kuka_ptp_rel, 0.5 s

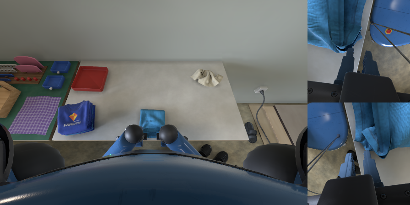R joints -48 -21 133 -6 -106 -44, 252 -59 52, 14 0 -99, 99 0 14, 20. L joints -43 -24 134 -5 -104 -48, 252 81 47, 14 0 -99, -99 0 -14, 20. Torso joints 658. Base. Camera 94 0 785, 47 0 -88, 1 -100 0

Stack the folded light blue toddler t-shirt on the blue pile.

R: PTP_REL {A1 1.22, A2 0.50, A3 6.85, A4 -0.50, A5 -6.02, A6 -1.58}
R: GRIP(26.1)
L: PTP_REL {A1 1.14, A2 1.32, A3 6.45, A4 -0.80, A5 -7.38, A6 -2.11}
L: GRIP(26.1)
